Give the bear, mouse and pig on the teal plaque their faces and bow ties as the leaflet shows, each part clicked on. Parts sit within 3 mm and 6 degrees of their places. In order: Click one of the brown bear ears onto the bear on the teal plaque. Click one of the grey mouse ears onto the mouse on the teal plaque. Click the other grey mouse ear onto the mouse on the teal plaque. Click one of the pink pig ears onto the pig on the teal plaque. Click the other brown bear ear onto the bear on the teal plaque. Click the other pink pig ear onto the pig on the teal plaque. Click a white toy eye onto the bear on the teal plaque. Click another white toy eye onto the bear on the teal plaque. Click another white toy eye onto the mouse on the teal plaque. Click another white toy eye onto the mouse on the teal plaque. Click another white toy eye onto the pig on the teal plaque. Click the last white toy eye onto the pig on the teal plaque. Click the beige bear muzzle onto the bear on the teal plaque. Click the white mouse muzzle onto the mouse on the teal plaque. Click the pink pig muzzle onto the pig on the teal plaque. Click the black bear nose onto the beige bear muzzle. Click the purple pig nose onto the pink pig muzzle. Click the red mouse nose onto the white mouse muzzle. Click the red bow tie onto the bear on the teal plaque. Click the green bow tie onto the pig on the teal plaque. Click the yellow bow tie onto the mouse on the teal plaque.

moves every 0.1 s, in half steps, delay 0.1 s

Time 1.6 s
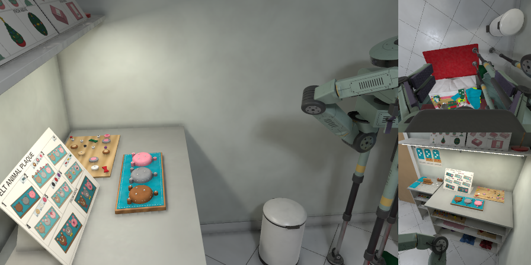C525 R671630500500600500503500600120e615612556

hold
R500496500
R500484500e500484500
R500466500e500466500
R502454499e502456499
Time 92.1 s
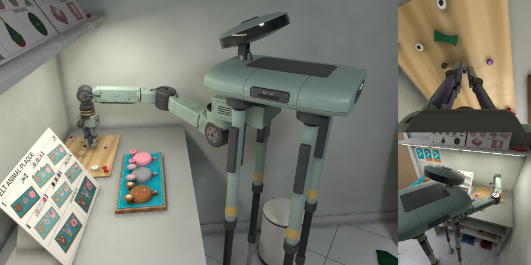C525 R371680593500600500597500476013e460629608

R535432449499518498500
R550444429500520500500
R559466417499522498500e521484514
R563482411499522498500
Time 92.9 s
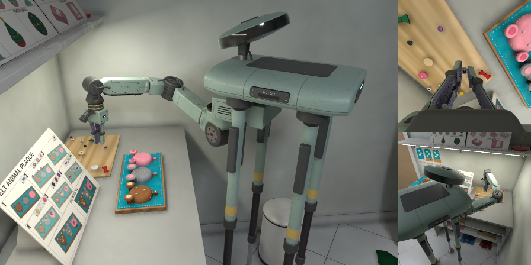C525 R394663561499600501585501448013e467618611

R566500407499522498500
R566500407498522496500
R567502405497522499500
R567500405497522499500
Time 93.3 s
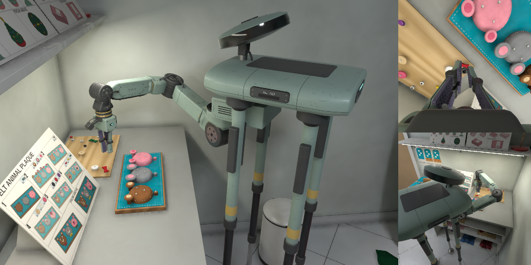C525 R406663544500600501577501436013e467615609

R565500406499522498500
R563500406499522498500
R566502407499522498500e464496460
R566502407497522499500e455512455
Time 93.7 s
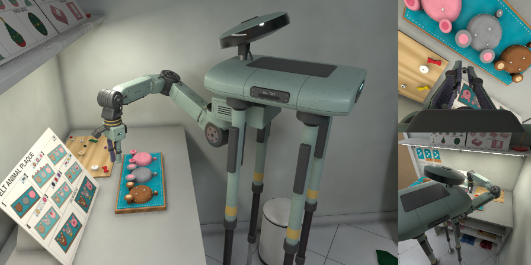C525 R420664524500600501565501424013e463609603

R562502409498520501500e459500449
R562506409500520500500e456502442
R560510414499520498500e454512438
R549514431499518498500e464506446
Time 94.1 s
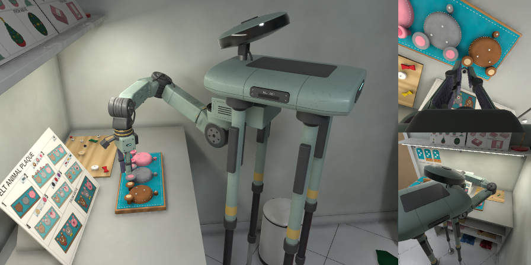C525 R436665501499600501551501414013e451610588

R538518446497514499500
R523520466498508501500
R510518484500504500500
hold
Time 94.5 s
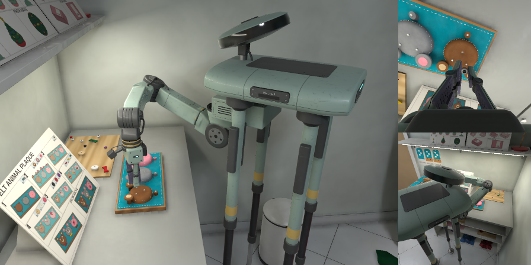C525 R443668491500600500543501410013e447610581

hold
R500500500
hold
R500504500
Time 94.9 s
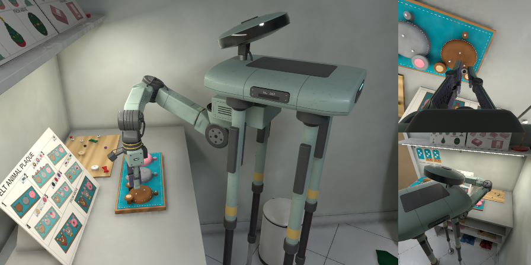C525 R443669491500600500542500409013e447610581

R498514501
R497524499
R497524499
R497518499
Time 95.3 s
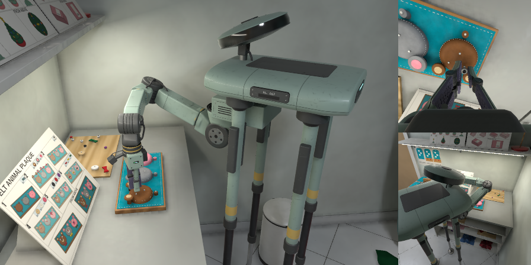C525 R442673491500600500542500409013e446612581

R500514500
R500512500
R500512500
R500516500
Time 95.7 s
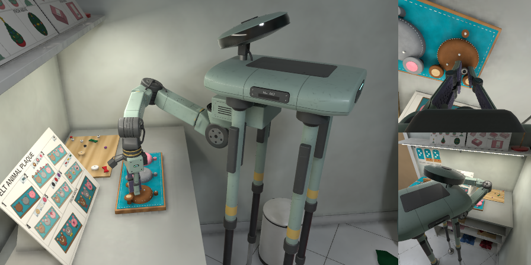C525 R442676491500600500542500409013e446612581

R500518500
R500524500
R500526500
R500526500499500498500
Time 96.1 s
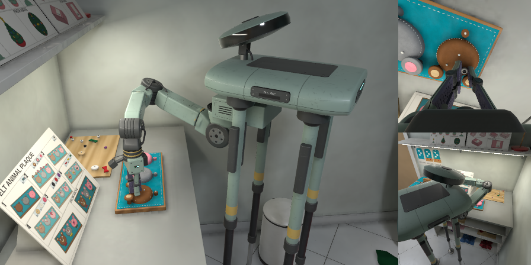C525 R442676491499600500542501409013e446613581

hold
hold
R500512500
R500500500
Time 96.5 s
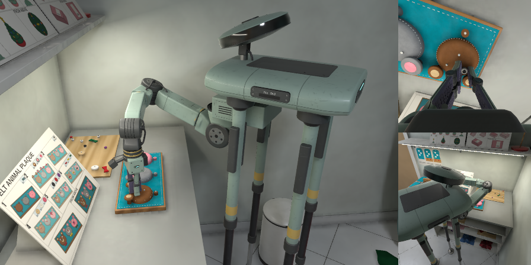C525 R442676491499600500542500409013e446613581

R500498500
hold
hold
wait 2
R500500500500500500510
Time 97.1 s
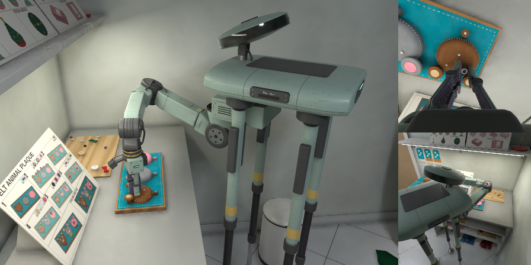C525 R442676491500600500542500409013e446613581

hold
hold
hold
hold
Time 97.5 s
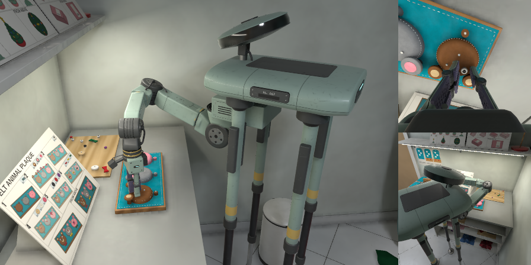C525 R442676491500600500542500409023e446613581

hold
R500490500
R498476501500502500500
R488462508500510500503
R474454520500518500500
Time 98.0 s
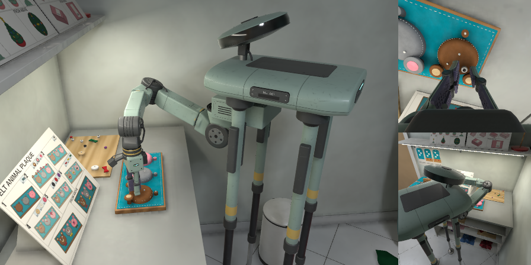C525 R442673491500600500541500409023e447611582

R447462537500526500500
R424474553500534500500e520500535
R411488564502538499500
R411498564500538500500
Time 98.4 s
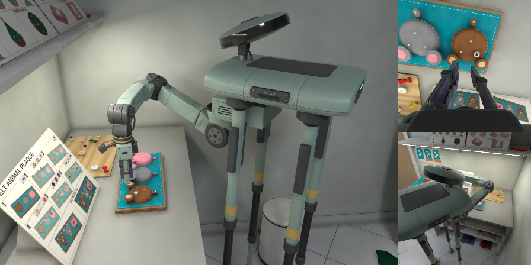C525 R429665500500600500520500402026e451610589

R408502563500540500500
R407504564501540502500
R411506564501538502500
R409506565501538502500
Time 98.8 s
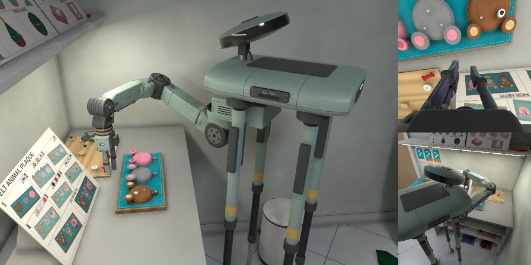C525 R412666512501600499495499400026e453610592

R410506562501538502500
R410506562501538502500
R408506563501538502500
R408506563501538502500
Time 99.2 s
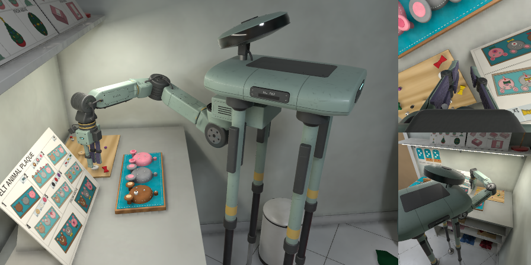C525 R392667526500600499466500406026e453612593

R408506563501538502500
R410510562501538502500
R411516559501538502500
R415522558501538502500
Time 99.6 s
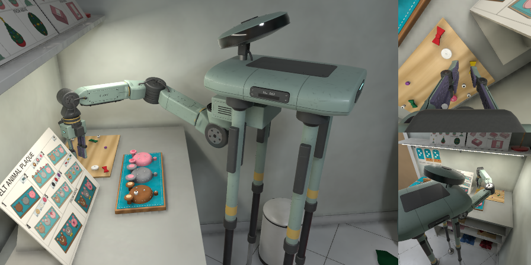C525 R372668540501600499441500420026e449615588

R429530546501532502500
R447536533504526503500
R469532518504518503500
R487524504501510502500
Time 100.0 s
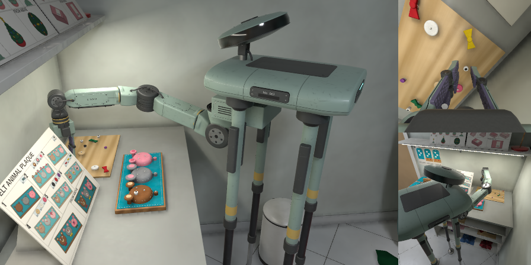C525 R357675552501600500422501438026e442622578

R496514500
hold
R499500498501500502500
hold
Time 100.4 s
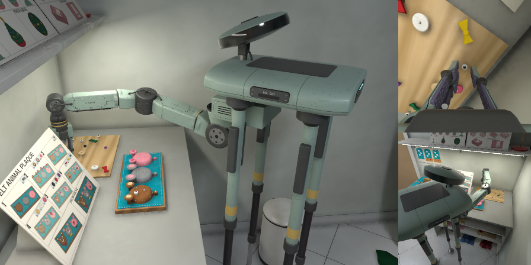C525 R356678552501600500420500440026e442623578

hold
R499510503
R498520505
R498528505
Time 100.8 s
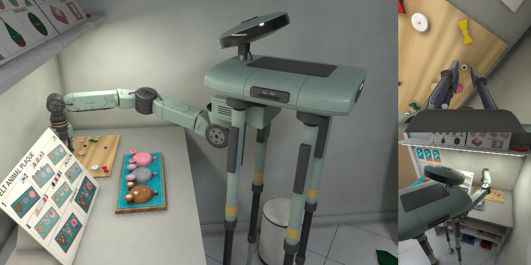C525 R355678552500600500420500440026e442623579

R497528504
R499522503
R500514500
hold
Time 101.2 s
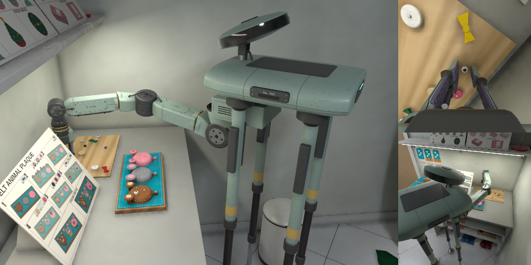C525 R355684553500600500420500440026e441626580

hold
R500500500500500500481
hold
hold
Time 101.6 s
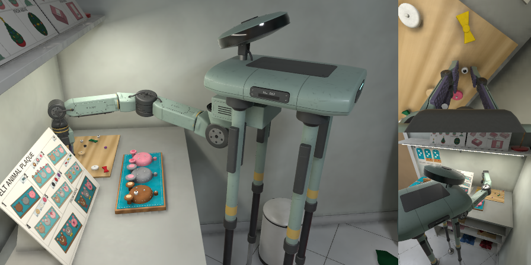C525 R355684553500600500420500440025e441626580

hold
hold
hold
hold
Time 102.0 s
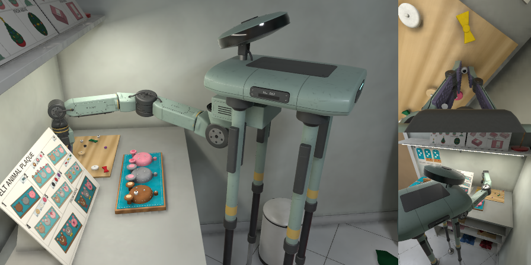C525 R355684553500600500420500440013e441626580

hold
hold
hold
R500484500
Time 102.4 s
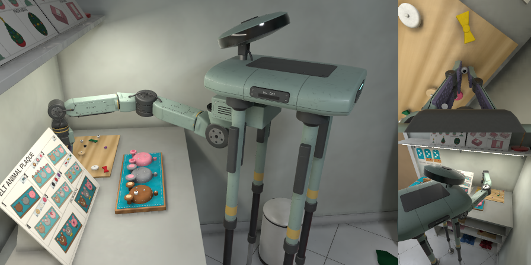C525 R355684553500600500420500440013e441626580

R502466499
R512442492
R528424484
R552426470
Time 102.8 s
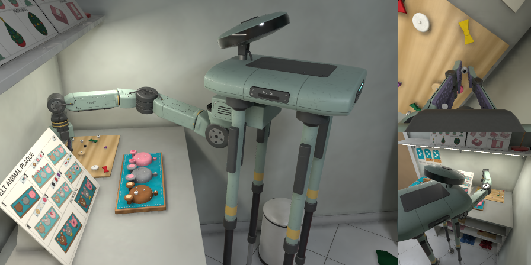C525 R357675552500600500420500440013e442622580

R574444455
R586464449
R592480443e533476540
R594492442
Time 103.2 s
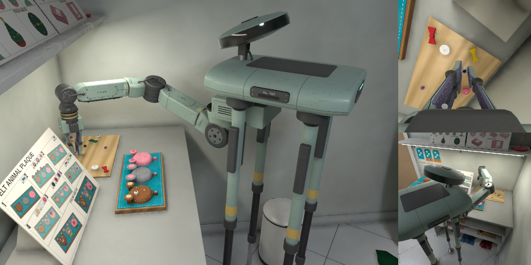C525 R373664542499600501420499440013e450612587

R596498441
R598500441e516508528
R598500441e509516522
R598502441
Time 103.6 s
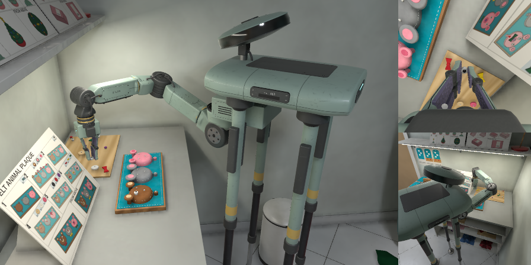C525 R394663529499600500420499440013e455609594

R596500441
R595500440e495514503
R594502442e487522497
R594504442e490504489
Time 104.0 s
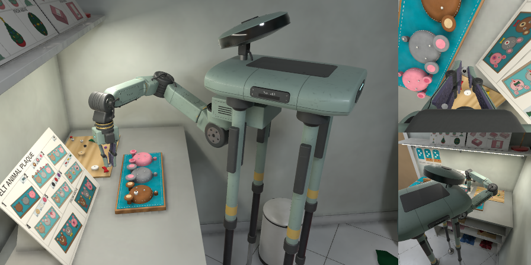C525 R415663516499600500420499440013e457610596

R595506440
R590512442
R580520449
R557524465
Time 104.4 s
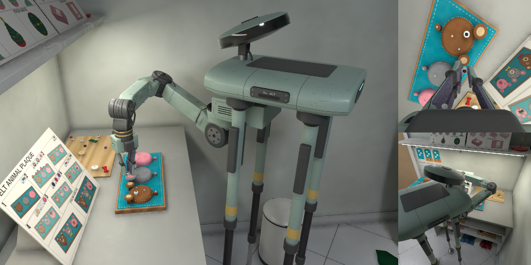C525 R435665504499600501420500440013e455608593

R531522480
R511514490
R503506496
hold
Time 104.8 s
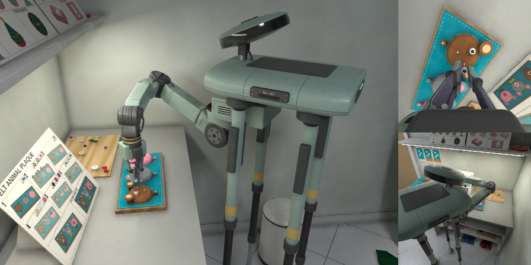C525 R441669501500600500420500440013e453607590

hold
R501512502
R501524502
R500524500e495514503
R500518500e494514501
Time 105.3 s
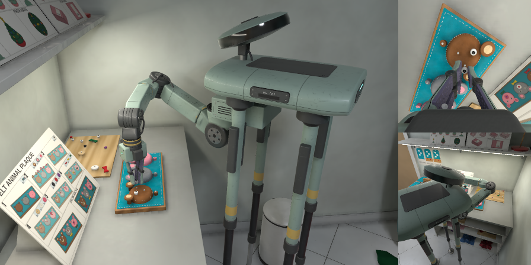C525 R441672501500600500420500440013e453609590

R498514501
R500512500
R502512499
R500516500
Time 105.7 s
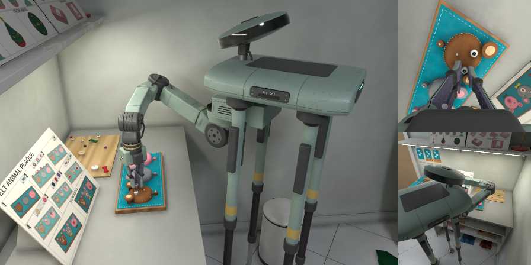C525 R441675501500600500420500440013e452611591

R500518500
R500522500
R500524500
hold
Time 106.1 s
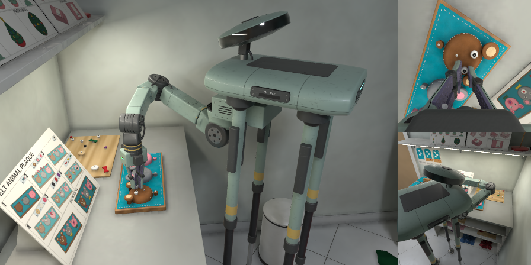C525 R441676501499600500420499440013e452611590

hold
R500512500
R500500500
R500498500
hold
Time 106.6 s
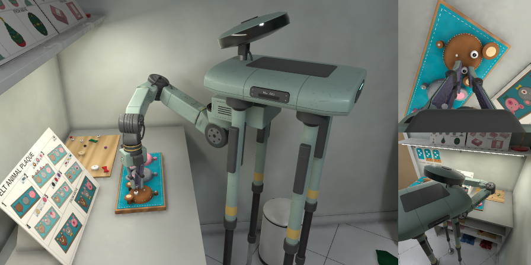C525 R441676501500600500420500440013e452611590

hold
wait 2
R500498500500500500510
R500500500
hold
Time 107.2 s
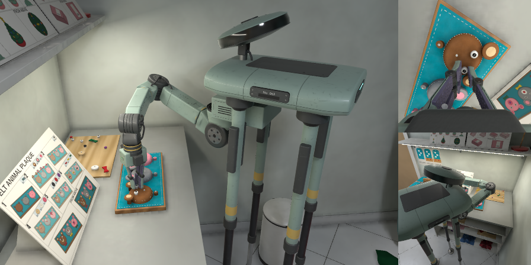C525 R441676501500600500420500440016e452611590

hold
hold
R500498500
R500484500
R498468505
